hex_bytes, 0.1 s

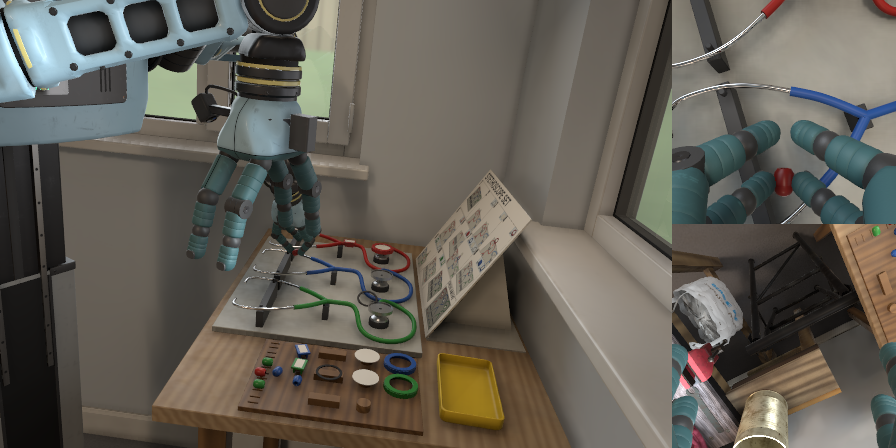R -58 188 522, 0 100 0, 55 0 84, 112, tips 19 -66 131, 19 66 131, -19 66 131, -19 -66 131. L -41 432 1155, 19 88 43, 91 0 -41, 5, tips 19 11 130, 19 -10 129, -19 -13 130, -19 13 131. Base. Camera 522, 3 31 95, 100 -9 0

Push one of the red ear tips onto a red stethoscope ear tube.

8008008008008008000008008008008008008008008008008008008008CA74F86A83880278EF49800800800800800800800800800800800800800800800
